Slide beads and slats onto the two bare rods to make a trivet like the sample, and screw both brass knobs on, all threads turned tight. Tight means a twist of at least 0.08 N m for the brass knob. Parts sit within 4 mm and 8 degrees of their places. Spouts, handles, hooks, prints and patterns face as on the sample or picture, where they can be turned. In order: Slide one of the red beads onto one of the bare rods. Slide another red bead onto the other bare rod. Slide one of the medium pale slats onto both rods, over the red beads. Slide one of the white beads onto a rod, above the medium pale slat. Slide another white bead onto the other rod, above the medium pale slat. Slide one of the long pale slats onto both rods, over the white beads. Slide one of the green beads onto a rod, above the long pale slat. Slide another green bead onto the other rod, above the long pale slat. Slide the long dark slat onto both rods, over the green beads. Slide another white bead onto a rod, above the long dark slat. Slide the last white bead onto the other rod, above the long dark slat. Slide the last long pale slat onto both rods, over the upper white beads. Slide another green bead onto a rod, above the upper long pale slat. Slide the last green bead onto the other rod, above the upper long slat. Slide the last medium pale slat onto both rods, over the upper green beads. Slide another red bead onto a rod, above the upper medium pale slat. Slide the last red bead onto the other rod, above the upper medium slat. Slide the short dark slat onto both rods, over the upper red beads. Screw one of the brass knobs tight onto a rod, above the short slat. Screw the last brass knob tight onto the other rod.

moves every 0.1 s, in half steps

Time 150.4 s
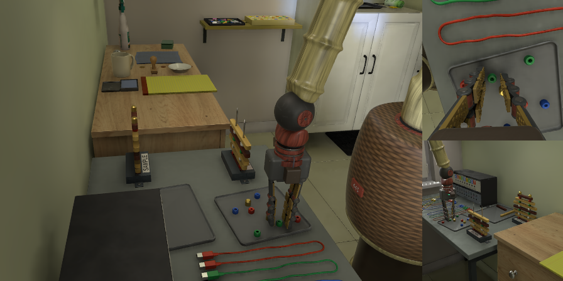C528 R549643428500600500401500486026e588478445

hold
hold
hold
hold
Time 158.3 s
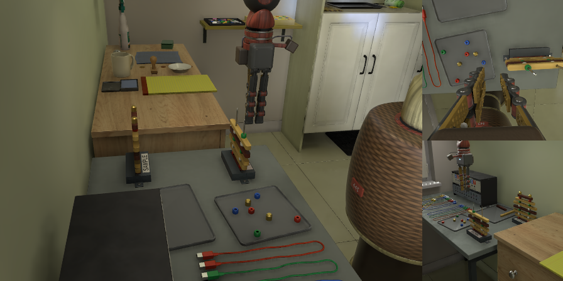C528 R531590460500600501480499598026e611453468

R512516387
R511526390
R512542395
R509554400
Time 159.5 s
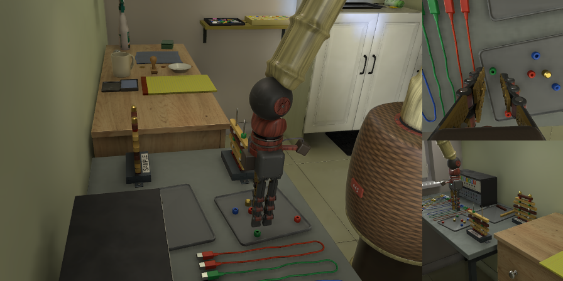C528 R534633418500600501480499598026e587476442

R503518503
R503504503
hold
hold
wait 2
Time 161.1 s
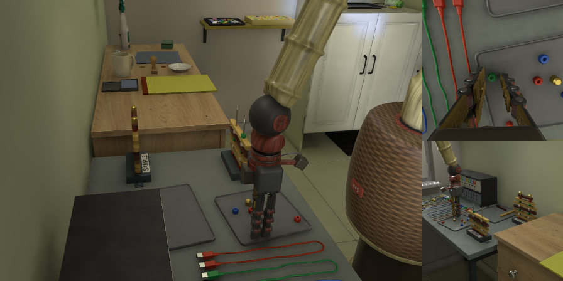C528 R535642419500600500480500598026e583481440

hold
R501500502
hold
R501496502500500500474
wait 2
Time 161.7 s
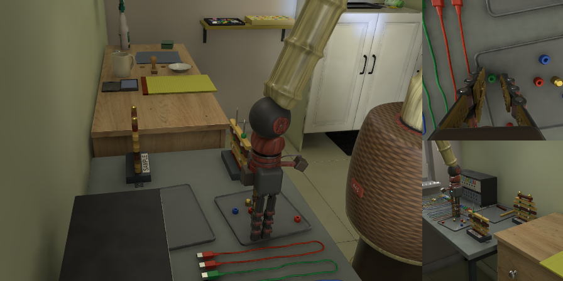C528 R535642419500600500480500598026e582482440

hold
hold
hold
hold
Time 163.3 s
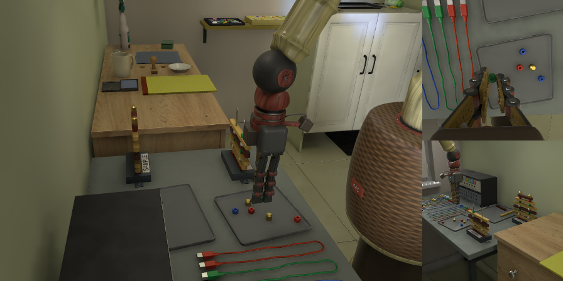C528 R534617423499600500480500598013e594468447

R496400555
R493412570
R492422582
R490436593
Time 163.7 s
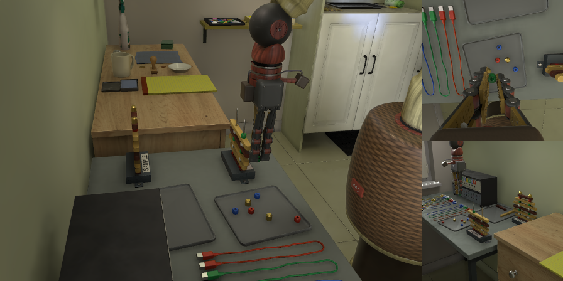C528 R532600438499600500480500598013e604458457

R491446600
R492460607
R490470611
R490478614
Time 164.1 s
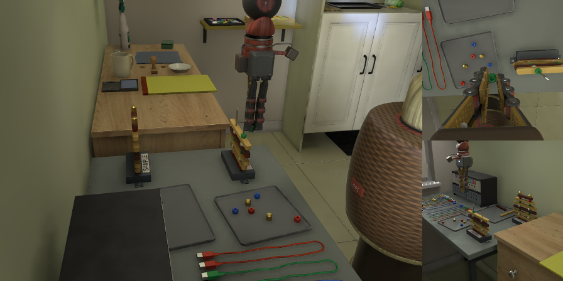C528 R530592460500600499480501598013e608454466

R490482614
R490484614
R490486614
R490486614
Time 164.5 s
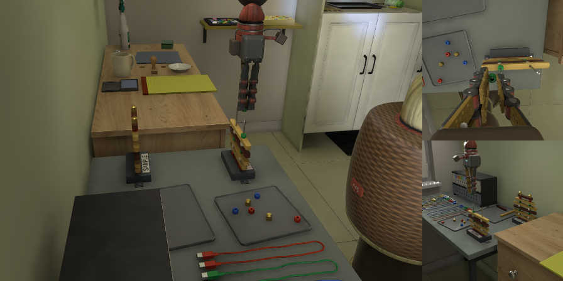C528 R528590481500600500480500598013e608454474

R490488614500500500500
R491494606
R492504592
R497514559
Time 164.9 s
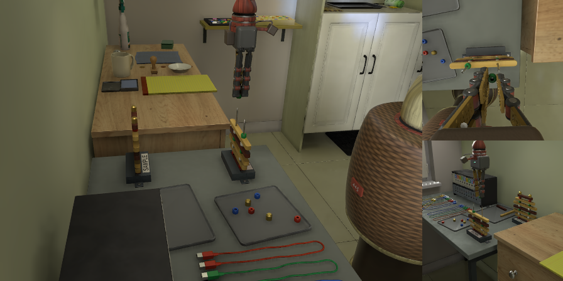C528 R525589503500600499479501598013e605455482

R500520526
R502514506
hold
hold
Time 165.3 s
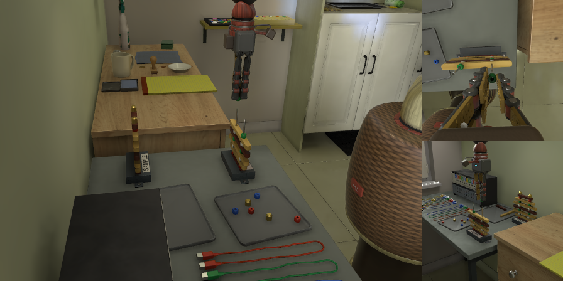C528 R525592506500600500479500598013e603457484

hold
hold
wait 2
R502498496
hold
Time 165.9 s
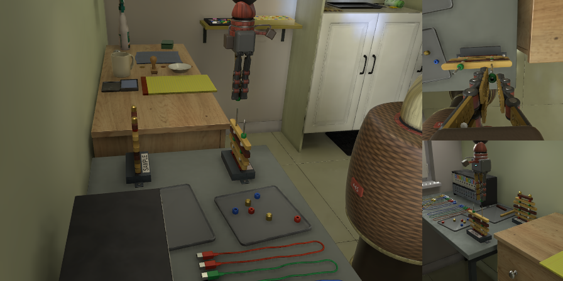C528 R525592506500600500480500598013e603457484

hold
hold
R503506500
R503516500
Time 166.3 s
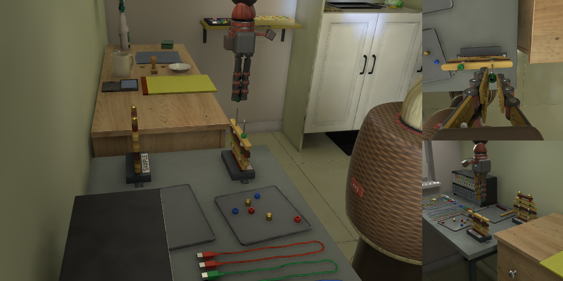C528 R525593506500600500480500598013e603457484

R503522497
R502520499
R502518499
R503518500
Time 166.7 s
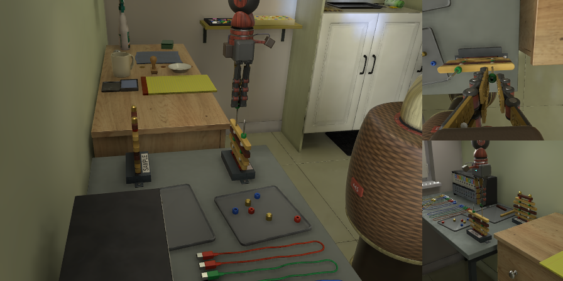C528 R525598506500600500480500598013e600459485

R504526499
R504538499
R502548499
R502550499
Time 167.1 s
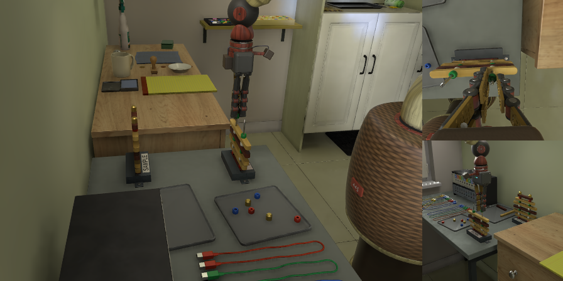C528 R525607506500600500480500598013e596463486

R503538497
R502520499501500502513
R503506500
R504500499
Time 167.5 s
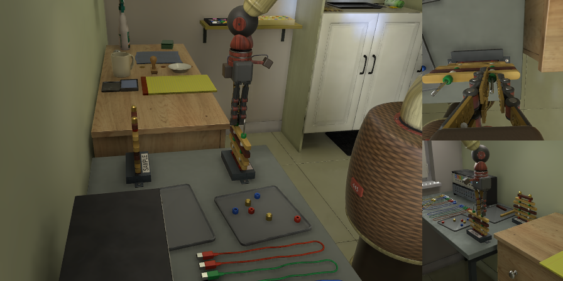C528 R525612506500600500480500598014e593465487

hold
hold
hold
hold
hold
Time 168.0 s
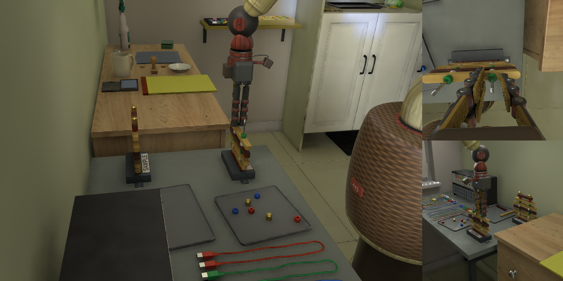C528 R525612506500600500480500598026e593465487

R502482499
R502466499
R502436499
R499414496
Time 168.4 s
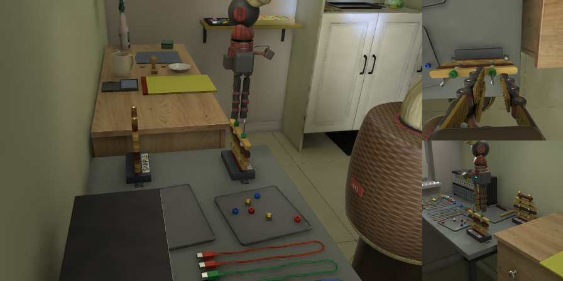C528 R525603506499600500480500598026e597462486

R478410479
R453424458
R430452439499498498500
R418478428499496498500
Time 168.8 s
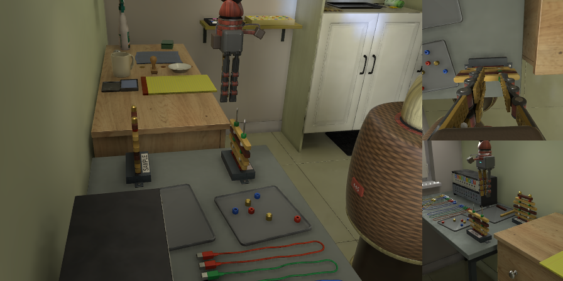C528 R516590498500600500479500598026e598459481

R415494425500496500500
R415496425500496500500
R417496423498496501500
R417496423500496503500
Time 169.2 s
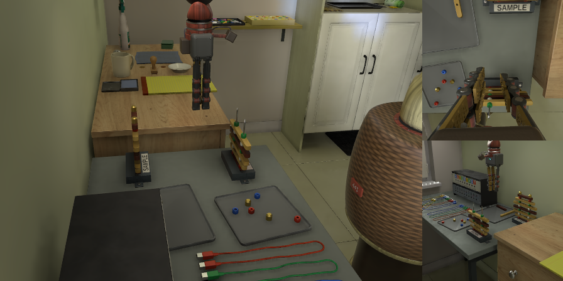C528 R495590480501600500476500597026e586465475

R417498423500496503500
R415498425498496501500
R415498425498496501500
R414498426500496503500
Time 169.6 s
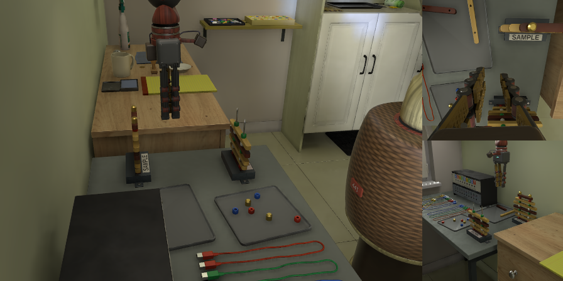C528 R479590466501600500473500596026e573474468

R415498425500496503500
R418502428498496501500
R427526436498496501500
R439556447
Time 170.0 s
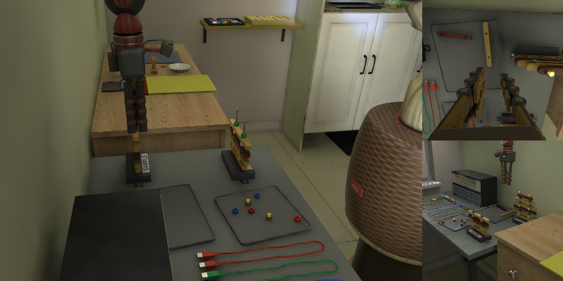C528 R462592450501600500470500596026e560488461

R458586464500496503500
R475602479
R490610490498496504500
R496610498498496504500
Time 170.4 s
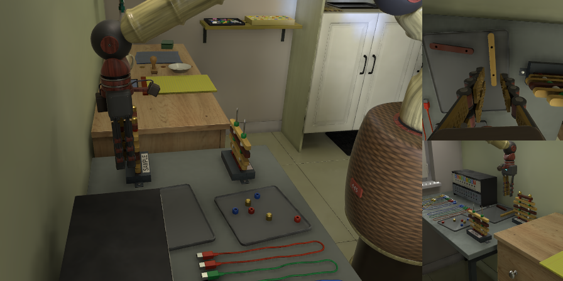C528 R454612443501600501468500595026e552504457

R501604502
R503596503498498501500
R503570503
R503542503
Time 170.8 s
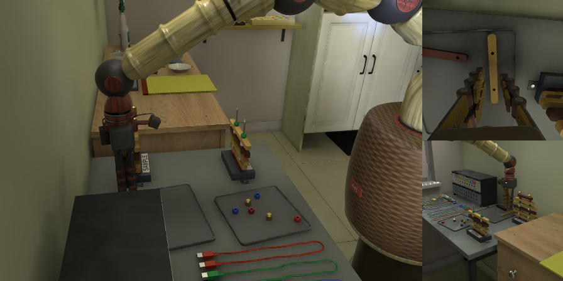C528 R454634443500600500467500594026e547516456

R503514503
hold
hold
hold
hold
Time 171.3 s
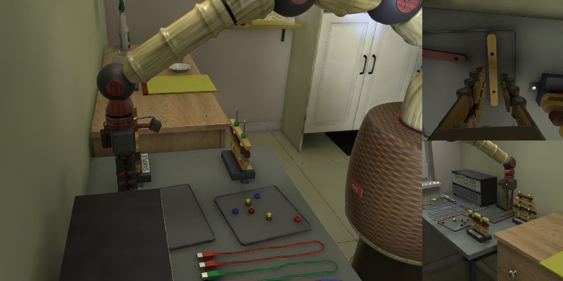C528 R454635443500600500467500594026e547517456

hold
R503496503
R504496505
hold
hold
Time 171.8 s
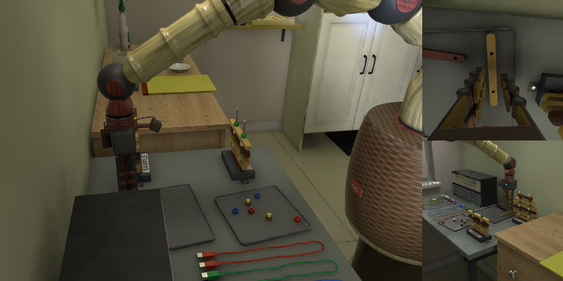C528 R454635444500600500467500594026e547517457

hold
R501500502
R503504503
R504514502
R504522502
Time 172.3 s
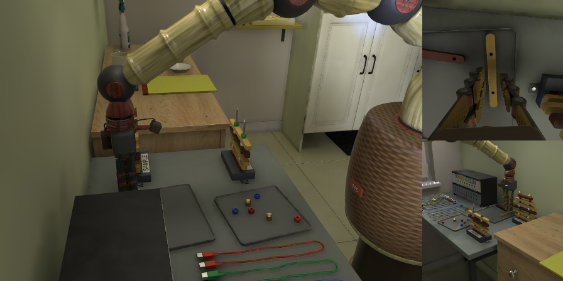C528 R454636444500600500467500594026e547518457

R504526502
R503524500
R501516502
R501508502
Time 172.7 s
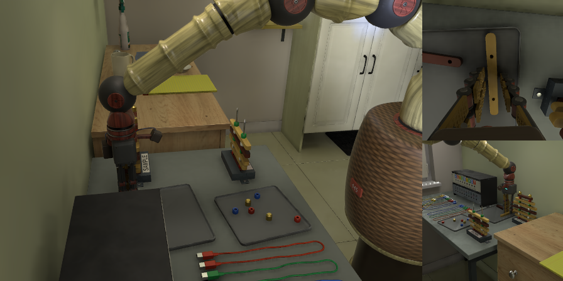C528 R454642444500600500467500594026e546522456

R503502503
hold
hold
R503496500500500500474
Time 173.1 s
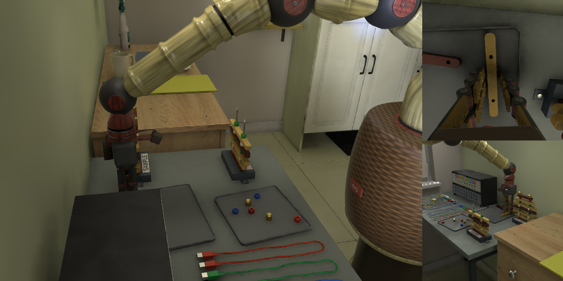C528 R454643444500600500467500594026e546522456

hold
hold
hold
hold
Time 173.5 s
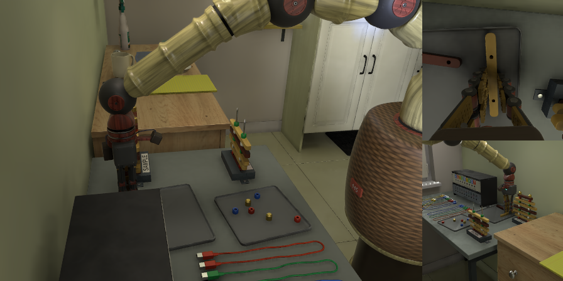C528 R454643444500600500467500594016e546522456

hold
hold
hold
hold
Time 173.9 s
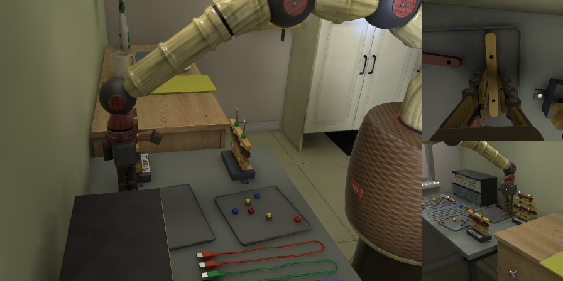C528 R454643444500600500467500594015e546522456

hold
R501484502
R503468503
R508442506500496500500
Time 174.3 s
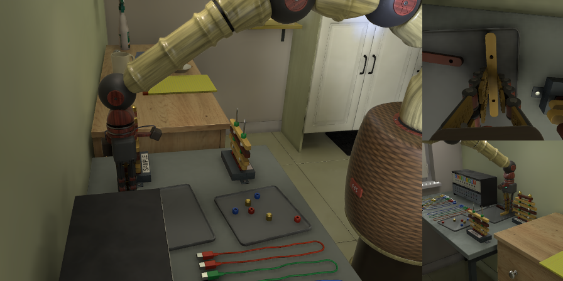C528 R454639444500600500466500594015e546520456

R517424512500492500500
R526416520500482500500
R538422528499472498500
R546432535499466498500
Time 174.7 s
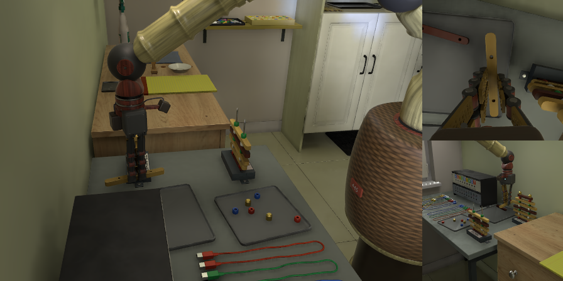C528 R460623448499600500452500588015e552505459

R549442538500464497500
R552450538502462499500
R553454540502462499500
R557456541499462498500
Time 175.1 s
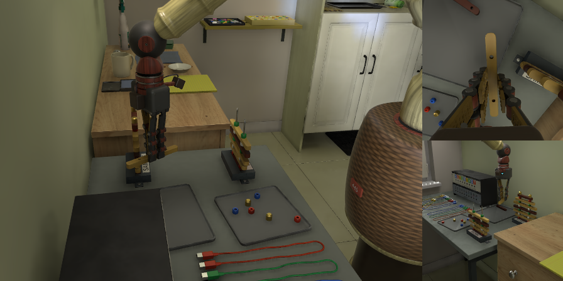C528 R471613456499600500430499571015e561491463

R558460543499464498500
R559464544502464499500
R559466544502462499500
R561468543500462497500
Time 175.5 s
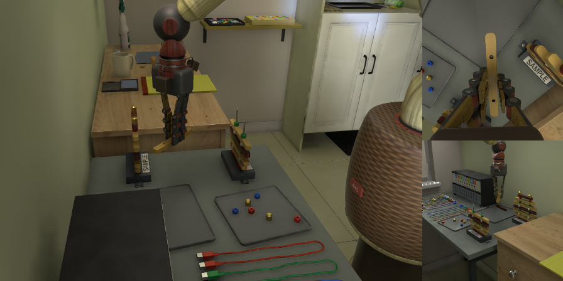C528 R482607464499600500415499552015e570479468

R561470546500464497500
R561470546502464499500
R562470545500464500500
R562470545499464498500
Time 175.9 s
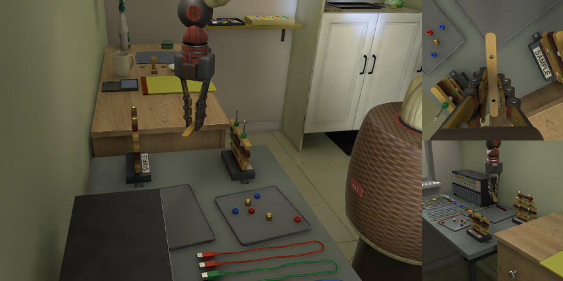C528 R496601475499600500403499524015e580470472

R562472545500464497500
R559472544502462499500
R561472543500462500500
R565472545500464500500
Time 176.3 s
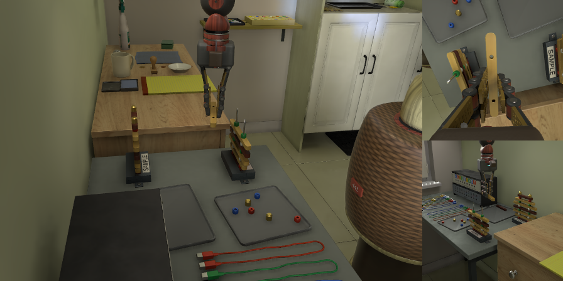C528 R507596483499600500400499500015e591463476

R566472547502466499500
R566478549502474499500
R562486545500482497500
R544502531
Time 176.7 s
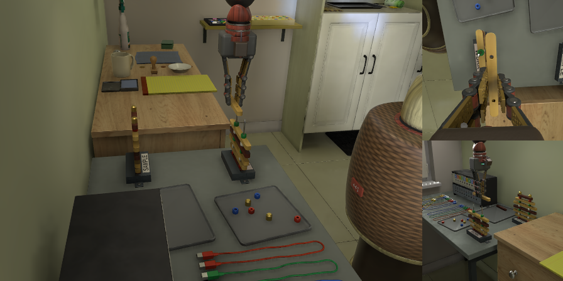C528 R522592494499600500402499480015e602457479

R520512515
R505512503
hold
hold
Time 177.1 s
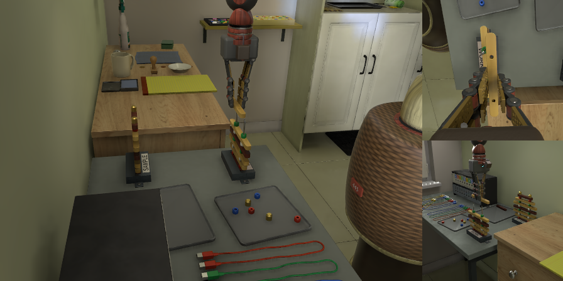C528 R523594495500600500402500480015e602458480

hold
hold
hold
R500498497
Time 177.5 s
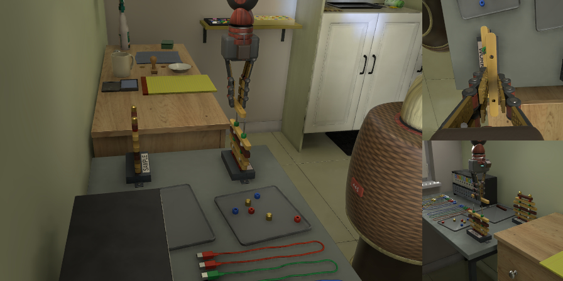C528 R523594495500600500402500480015e602458480

hold
R502498499
hold
hold
R513498500
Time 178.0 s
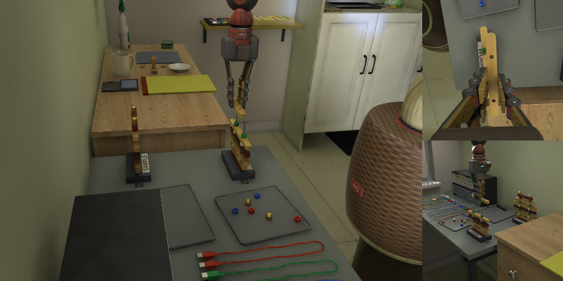C528 R523595495500600500402500480015e602458480

R523502502
R524510504
R517516502
R508518501500498500500
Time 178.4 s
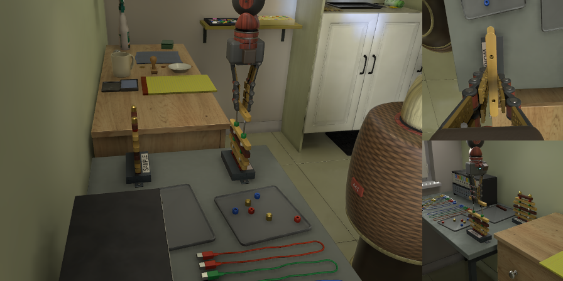C528 R527598496500600500402500480015e603458480

R503518500
R501518502
R503522500
R504534499
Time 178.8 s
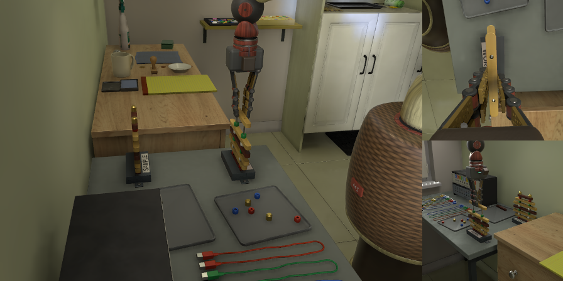C528 R527602496500600500402500479015e600459481

R502542499
R502536499
R502522499501500502511
R504508499
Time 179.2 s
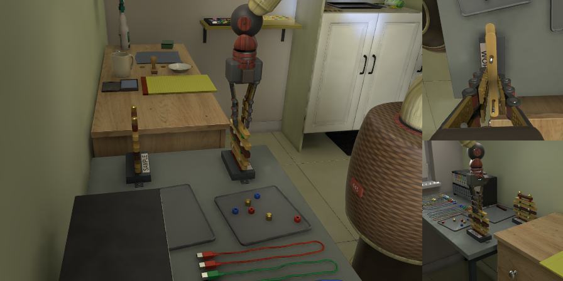C528 R527610496500600500402500479015e596463482

hold
R503496500
hold
hold
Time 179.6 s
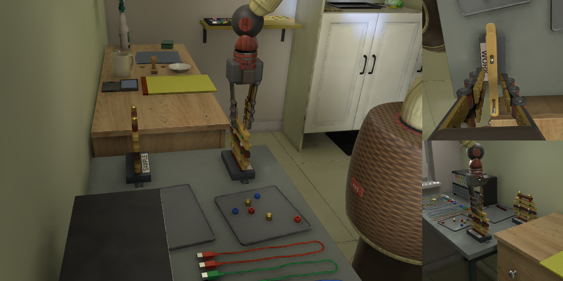C528 R527610496500600500402500479026e596463482

hold
hold
R502484499
R502468499
R502442499
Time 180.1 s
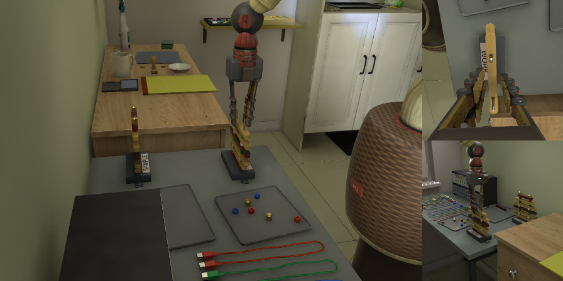C528 R527608496500600500402500479026e598462481

R503424495500502500500
R504418471500506500500
R509430438499510498500
R510456412499516498500
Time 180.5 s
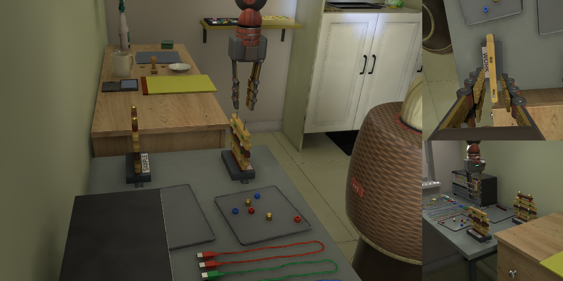C528 R528594492500600500402500482026e607455477

R509478397500520500500
R511494390500522500500
R513498392499522498500
R514508393497522500500
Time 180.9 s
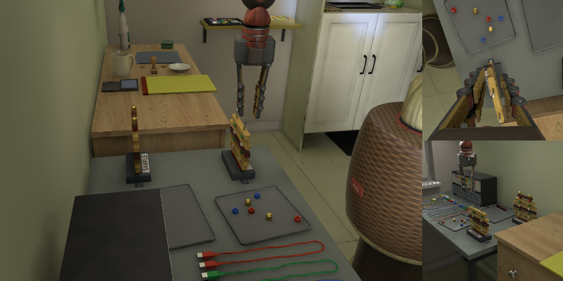C528 R530590467500600501400500498026e610453469

R512520397498522501500
R511544409498524501500
R509568423497524500500
R509588441497522500500
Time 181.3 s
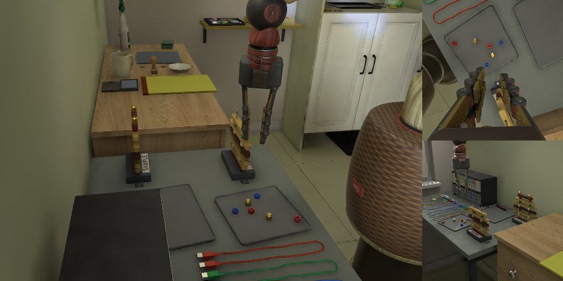C528 R532596449500600501401499513026e606456462

R506596459497522500500
R504602473498522501500
R505604483498522501500
R505600491498516501500
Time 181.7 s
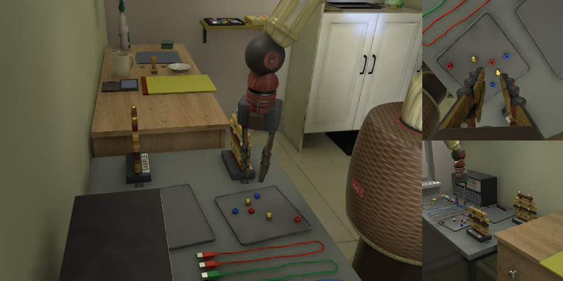C528 R533617440500600501404500529026e593467455

R503586497498510501500
R504562502498506501500
R503538503
R503516503
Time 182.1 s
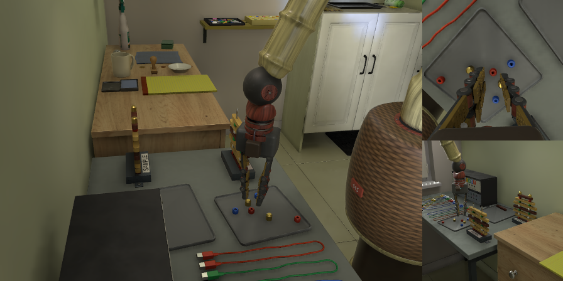C528 R533634439501600500407500536026e585475453

hold
R501498502
hold
hold
